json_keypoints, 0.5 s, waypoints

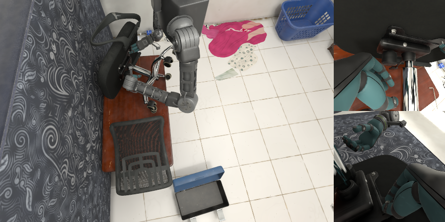R 277 -100 686, 87 -12 -47, 43 63 65, 0, tips 15 38 124, 16 58 126, 7 44 73, -10 40 65. L 288 93 667, -69 -38 -62, -73 42 55, 22, tips 15 -29 124, 21 -66 126, 4 -66 125, -12 -66 122. Base. Camera 322 794 1839, -12 -32 -94, -95 32 1
{"right": {"points": [172.4, -85.0, 742.2, 273.0, -105.8, 679.4, 281.7, -93.2, 692.4], "thumb": [15.1, 37.7, 124.2], "index": [15.8, 58.3, 126.3], "middle": [6.6, 43.7, 73.2], "ring": [-9.9, 40.3, 64.9]}, "left": {"points": [369.9, 138.7, 741.3, 272.3, 102.2, 678.2, 303.0, 84.5, 655.1], "thumb": [15.2, -28.5, 124.3], "index": [21.0, -65.6, 125.7], "middle": [4.1, -66.0, 125.2], "ring": [-12.4, -66.2, 121.7]}, "base": [0.0, 0.0, 0.000]}

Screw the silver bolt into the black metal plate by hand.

{"right": {"points": [157.6, -112.7, 680.3, 277.2, -100.9, 673.4, 276.5, -99.1, 693.3], "thumb": [16.1, 48.9, 120.6], "index": [17.8, 44.6, 121.3], "middle": [6.6, 43.8, 67.4], "ring": [-9.9, 40.3, 59.0]}, "left": {"points": [370.3, 138.6, 741.3, 272.7, 102.0, 678.2, 303.3, 84.3, 655.2], "thumb": [15.2, -28.2, 124.4], "index": [20.9, -65.6, 125.8], "middle": [4.1, -65.7, 124.4], "ring": [-12.5, -65.6, 121.7]}, "base": [0.0, -0.1, 0.000]}
